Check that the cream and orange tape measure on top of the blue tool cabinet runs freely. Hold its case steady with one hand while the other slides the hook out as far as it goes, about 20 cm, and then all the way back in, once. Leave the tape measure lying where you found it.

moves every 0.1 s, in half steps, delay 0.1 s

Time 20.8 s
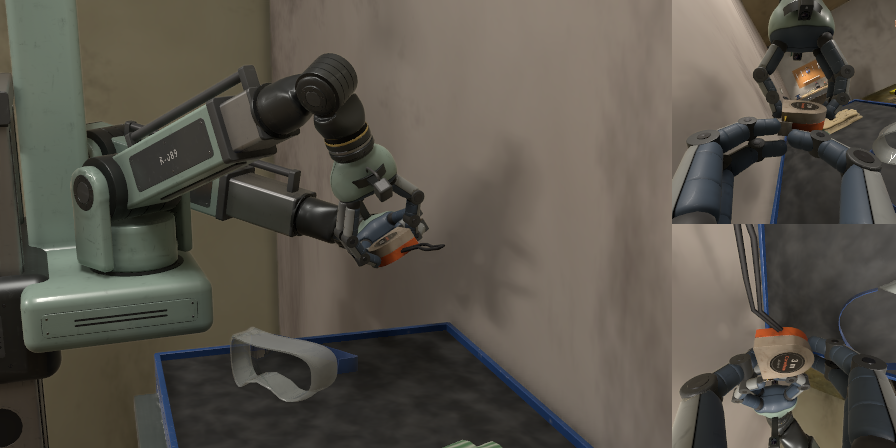C514 R519580549534589529415542470049t500467645i512533646m488535647e481535547 L523582560524481405417548470003t500512630i512489631m488496629e487589631

hold
L502496496
hold
hold
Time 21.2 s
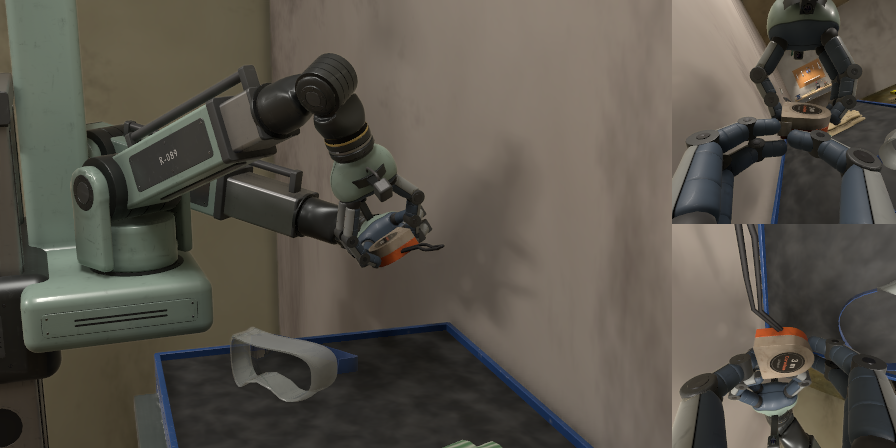C514 R519580549534589529414542470049t500467645i512533646m488534647e481535547 L523582558524481405417548470003t500512629i512488631m488496629e487588629

hold
Lt500498499i500503499
Lt500500501i500501500
Lt500502500i500498500m500498500
Lt500505500i500495500m500495500
Lt500509501i500491500m500487500
Lt500510502i500493500m500488501
Lt500509502i500497500
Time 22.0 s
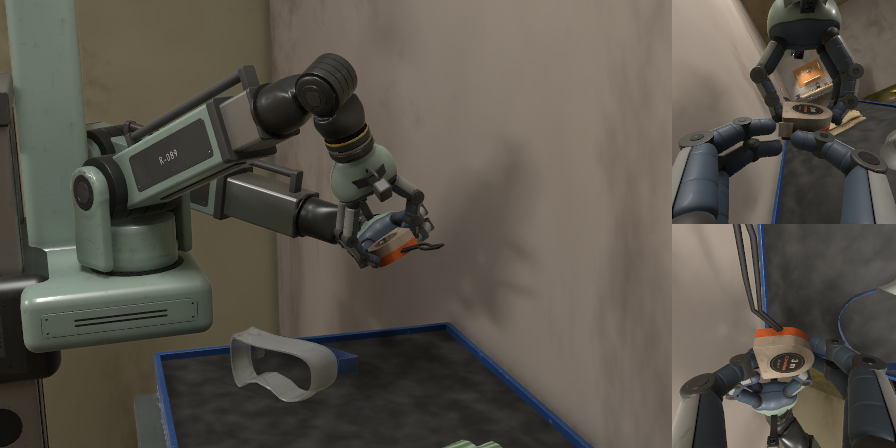C514 R518580549534589529414542470049t500467645i512533646m488535647e481535547 L524581558524481405417548470017t500518629i512481631m488487630e488588629

Lt500507502
Li500501500
hold
L498498502500500500500
hold
Lt500502502m500499500
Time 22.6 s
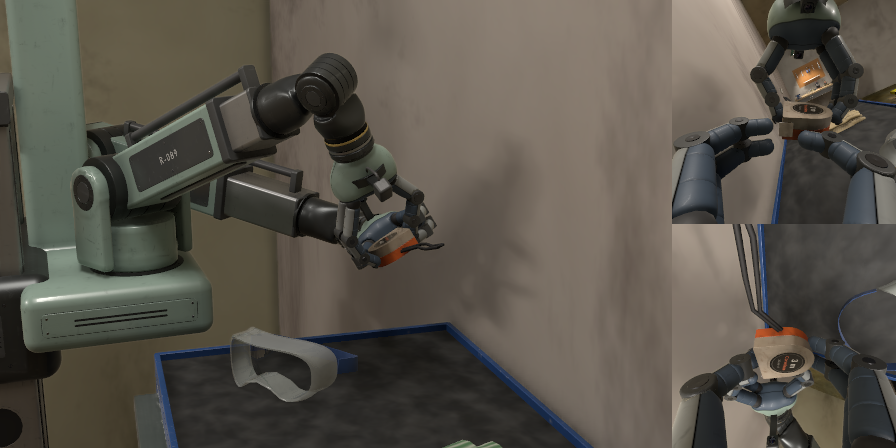C514 R518580549534590529414542470049t500467645i512533646m488535647e481535547 L523582558524482405417548470024t500523629i512482631m488482630e487588629

Lt500501502
hold
Lt500500502
L498498508
L495500520
R494498502498498500500 L491504540t500500501
R486498494496494500500 L486510560t500498499
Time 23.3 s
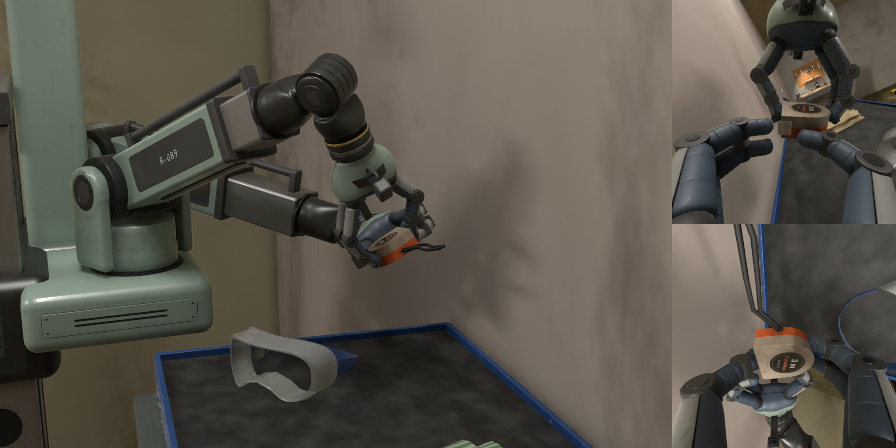C514 R518580549534589529415542470049t500467645i512533646m488535647e481535547 L523582560524482405417548470024t500522631i512482631m488482630e487588630

R478496487492488498500 L482514576t500497499
R474496483486480496500 L480516581
R475496481482472493500 L480514581
R475498479478466493500 L482514582
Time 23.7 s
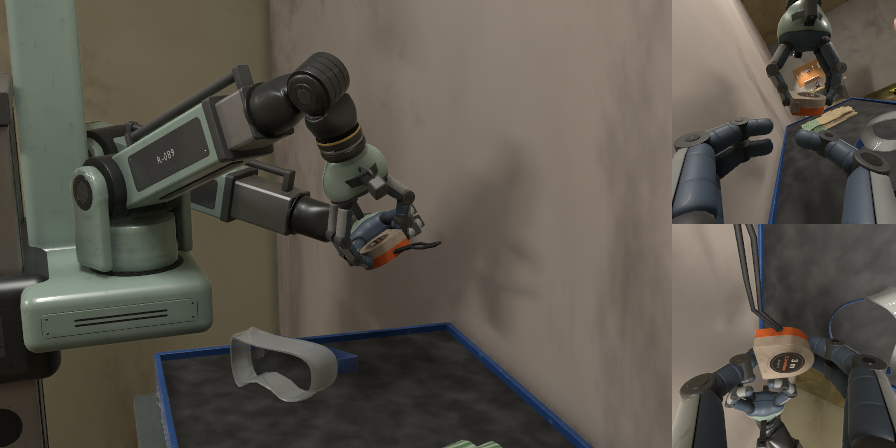C514 R515580547533591527418542460049t500467645i512533646m488535647e479534547 L520584572524481405418548470021t500520630i512482631m488482630e484590640

R475498479476462495500 L482514576
R477500477474460495500 L484512570
R479500475474460495500 L486508556
R483502471474460495500 L491506542
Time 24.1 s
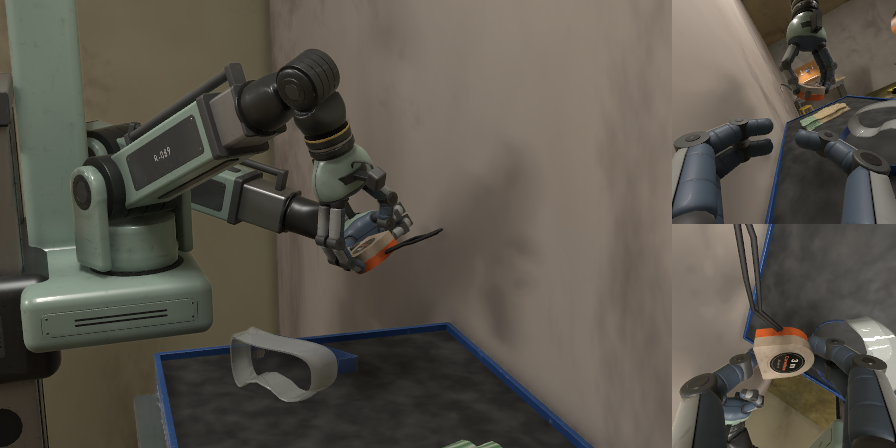C514 R510580542530593520433536435049t500467645i512533646m488535647e476533546 L517587586524481405418548470021t500520630i512482631m488482630e479592653

R489502470474460497500 L495504526
R495504470476460497500
R501506472476460497500
R507508472476458499500
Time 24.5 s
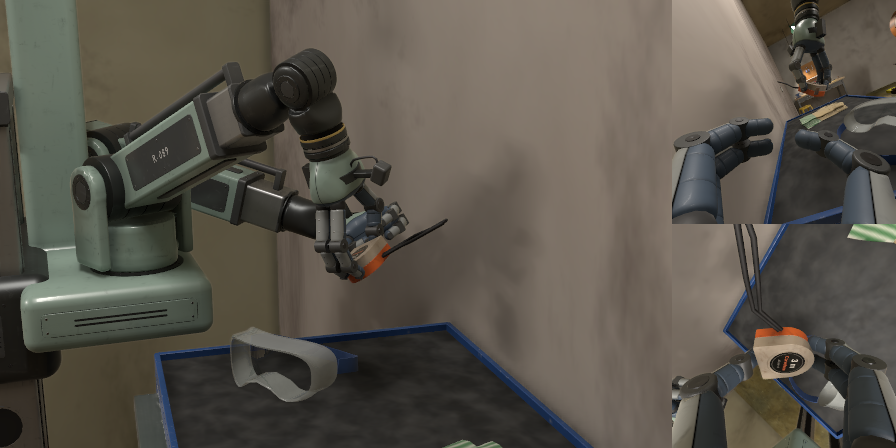C514 R509582536528595513452526416049t500467645i512533646m488535647e476533545 L516588589524481405418548470021t500520630i512482631m488482630e478593655

R515510474476458499500
R519510477476458501500
R523512479478458501500
R525512483478458501500
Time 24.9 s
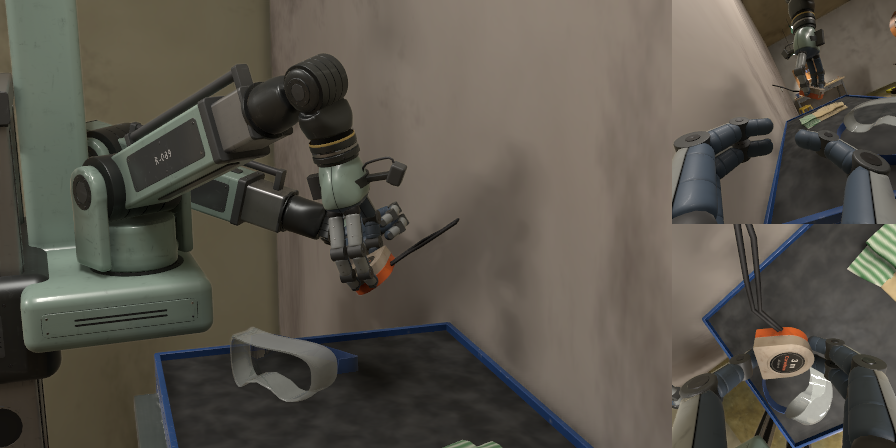C514 R512584531525597507476513404049t500467645i512533646m488535647e480534544 L516588589524482405417548470021t500520630i512482631m488482630e478593655

R526514485478458501500
R526514489478458503500
R526514489478460503500
R528514491478460503500
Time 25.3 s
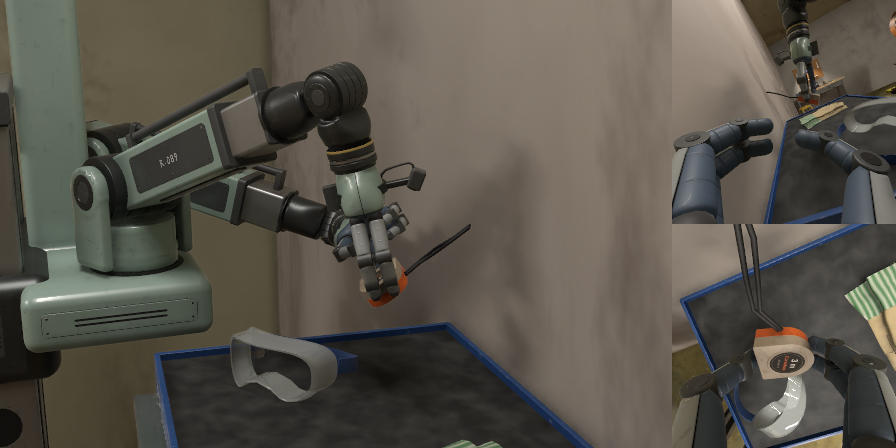C514 R516587528523597500501500400049t500467645i512533646m488534647e485536544 L516588589524482405417548470021t500520630i512482631m488482630e478593655

R528516491478458505500
R528518493478458507500
R528518495480458507500
R526518495480458507500
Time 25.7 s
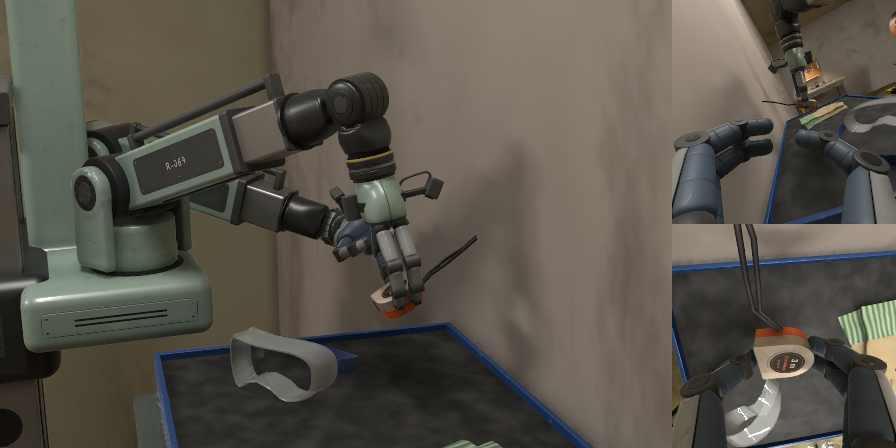C514 R520590526520598494523489403049t500467645i512533646m488534647e489538545 L516588589524482405417548470021t500520630i512482631m488482630e478593655

R526520497482458507500
R526522497482458509500
R526522499482458509500
R524522499480458511500
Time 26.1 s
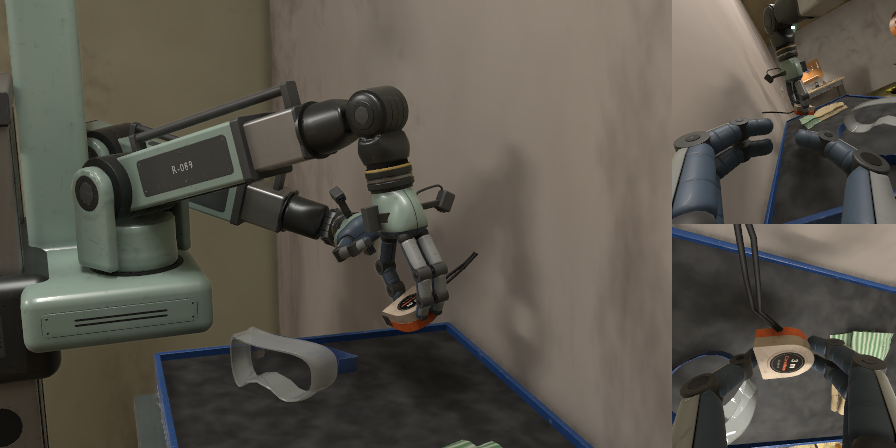C514 R526595525517598487550480416049t500467645i512533646m488534647e496542548 L516588589524482405417548470021t500520630i512482631m488482630e478593655

R522524501482458511500
R522524501482458511500
R520526501482458513500
R520526501482458513500
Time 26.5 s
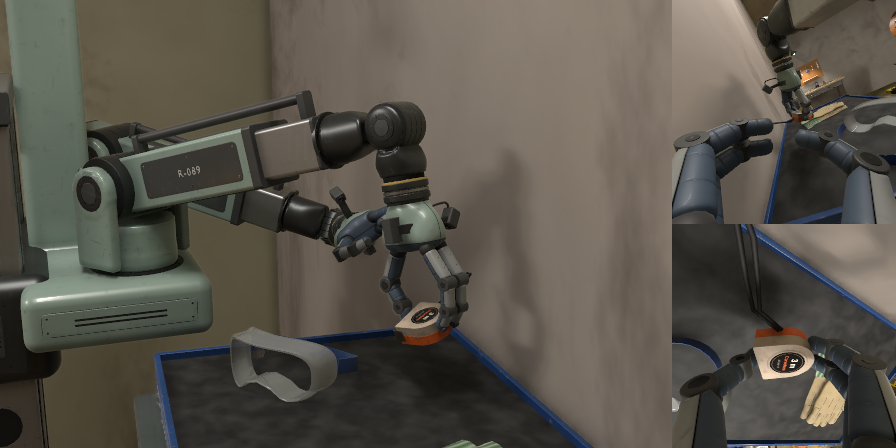C514 R529600525514597480571476434049t500467645i512533646m488534647e500546551 L516588589524482405417548470021t500520630i512482631m488482630e478593655

R520526501484458516500
R518528501484458516500
R516530502484458516500
R514530502484458516500
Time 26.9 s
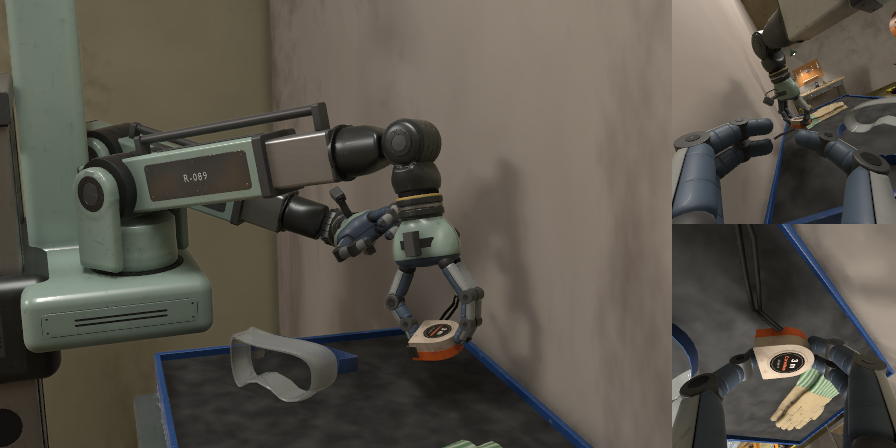C514 R533605524511596473588478458049t500467645i512533646m488534647e505551553 L516588589524482405417548470021t500520630i512482631m488482630e478593655

R512530502485460518500
R512530504485460518500
R510530504485462518500
R508530504485464518500
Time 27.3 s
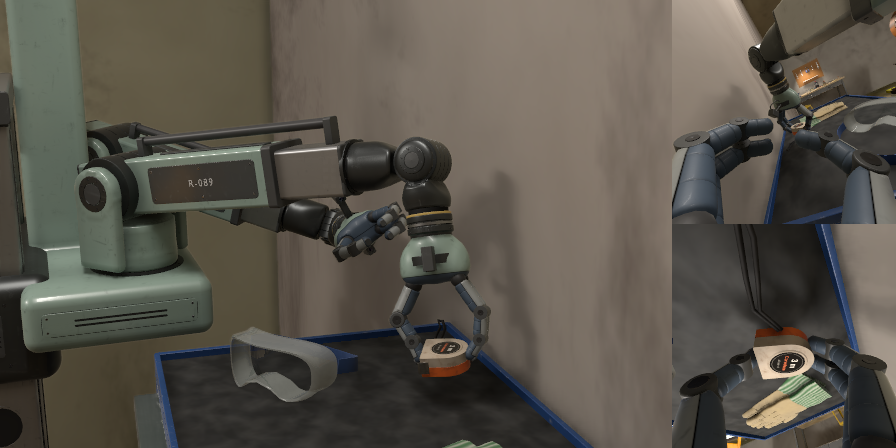C514 R535611524509594467597485482049t500467645i512533646m488534647e508556556 L516588589524482405417548470021t500520630i512482631m488482630e478593655

R506534504490468516500
R506540502492474514500
R504540502494482510500
R504534502
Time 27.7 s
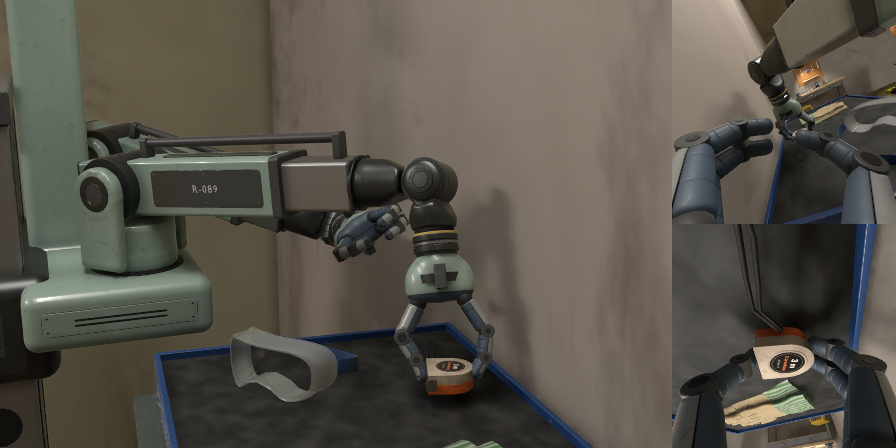C514 R536618524507593463600493499049t500467645i512533646m488534647e510563558 L516588589524482405417548470021t500520630i512482631m488482630e478593655

R500522502
R500510502
hold
hold
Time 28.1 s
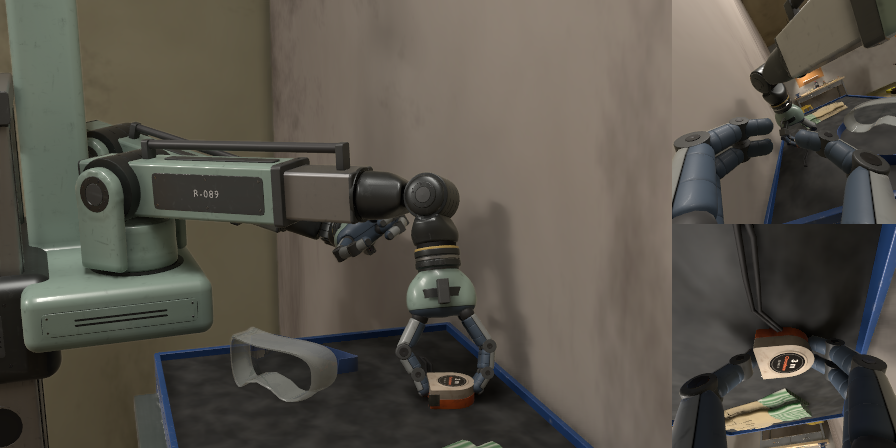C514 R536621524506592462600494501049t500467645i512533646m488535647e510565559 L516588589524481405417548470021t500520630i512482631m488482630e478593655

Rt500514497i500489498m500488498
Rt500499500i500499500m500499500
Rt500498500i500502500m500502500
Rt500496500i500504500m500504500
Rt500490500i500510500m500510500
Rt500487500i500512500m500512500
Rt500491500i500508500m500507500
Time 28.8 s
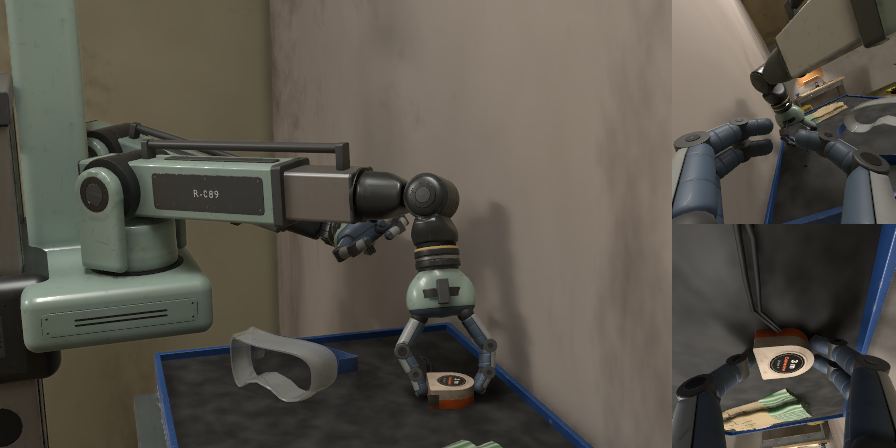C514 R536621524506592462600493501063t500460645i512540647m488541647e510565559 L516588589524482405417548470021t500520630i512482631m488482630e478593655

Ri500503500m500502500
Rt500500501m500499500
hold
R500492504
R500482508
R498462514
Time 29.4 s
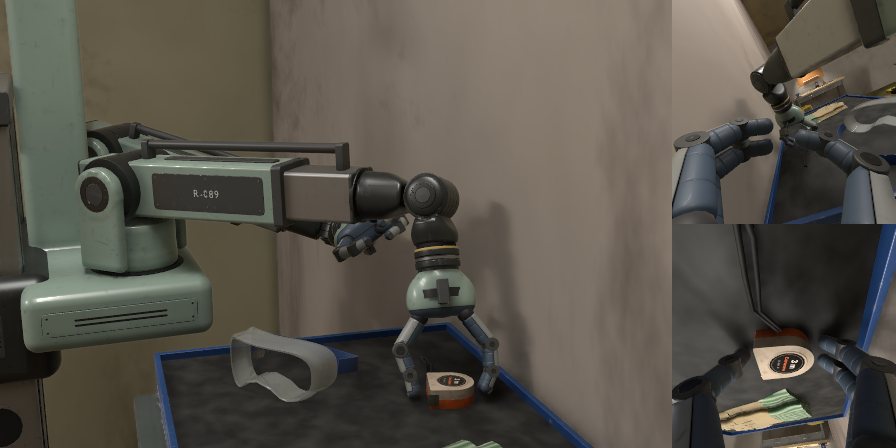C514 R536621524506592462600493501074t500454646i512545647m488546647e510565559 L516588589524481405417548470021t500520630i512482631m488482630e478593655

R497440520
R495422522
R497412520
R497410518
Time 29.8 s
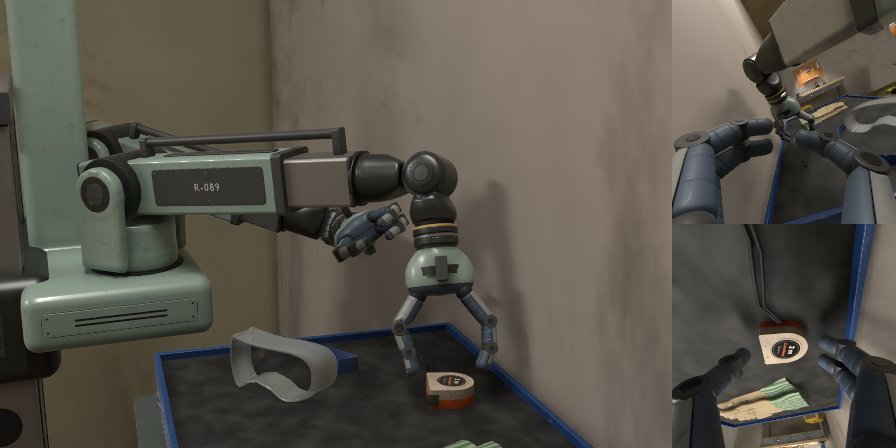C514 R536612527506592462600493501074t500454646i512545647m488546647e509558561 L516588589524481405417548470021t500520630i512482631m488482630e478593655

R498410514
R498420512
R498438508
R500460506
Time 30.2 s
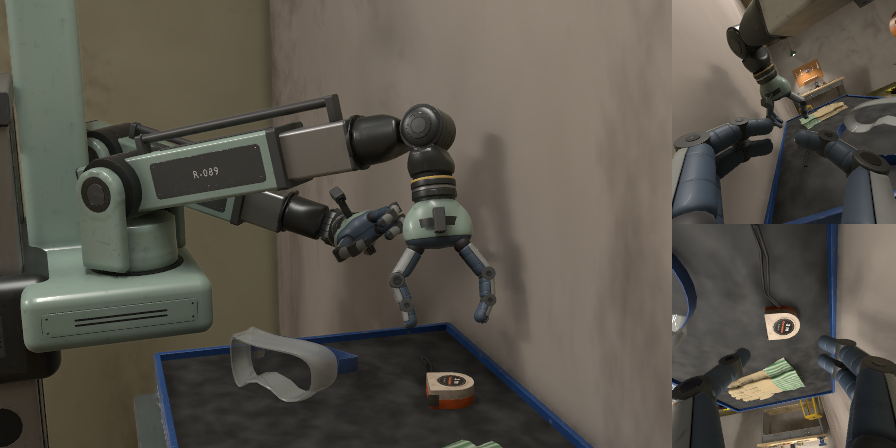C514 R535597529507592462600493501074t500454646i512545647m488546647e509546563 L516588589524481405417548470021t500520630i512482631m488482630e478593655

R500478502
hold
hold
hold
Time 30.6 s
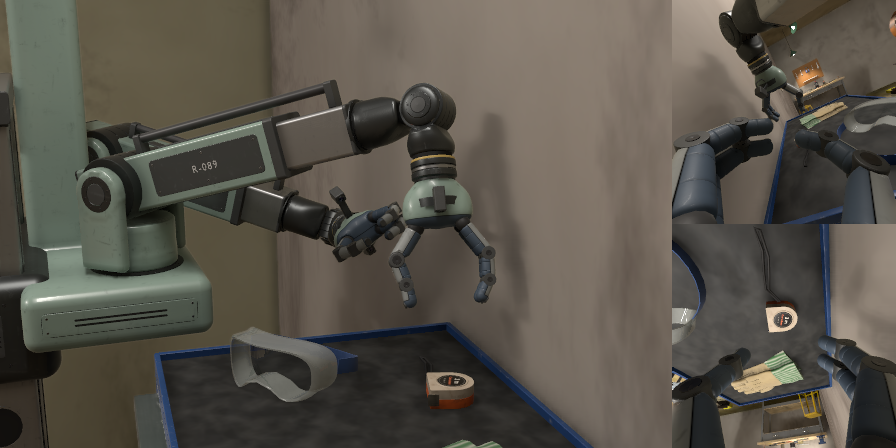C514 R535592530506592462600493501074t500454646i512545647m488546647e509542563 L516588589524481405417548470021t500520630i512482631m488482630e478593655

hold
hold
hold
hold
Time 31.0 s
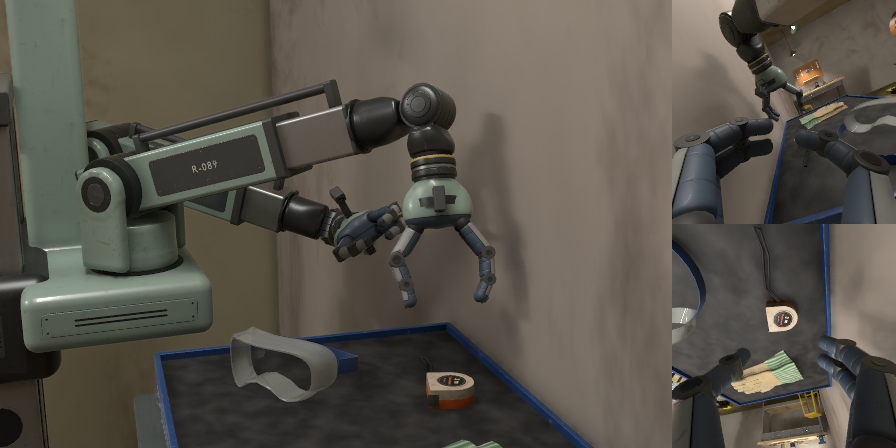C514 R535592530506592462600493501074t500454646i512545647m488546647e509542563 L516588589524481405417548470021t500520630i512482631m488482630e478593655

hold
hold
hold
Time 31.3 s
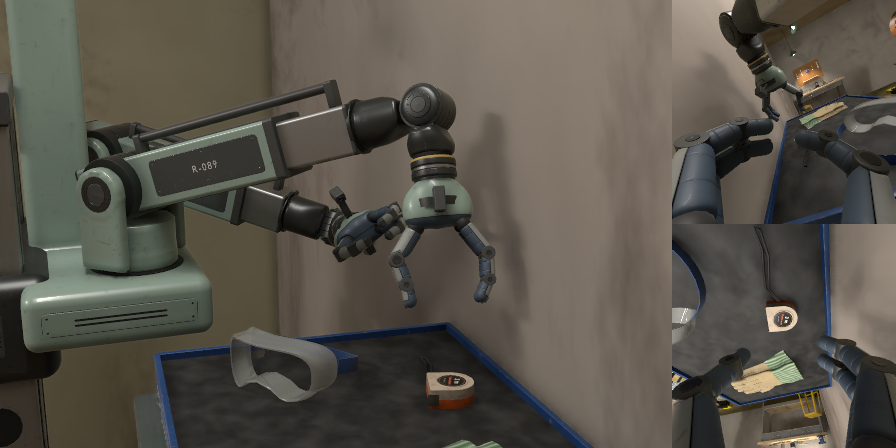C514 R535592530506592462600493501074t500454646i512545647m488546647e509542563 L516588589524481405417548470021t500520630i512482631m488482630e478593655

hold
R500498502
done
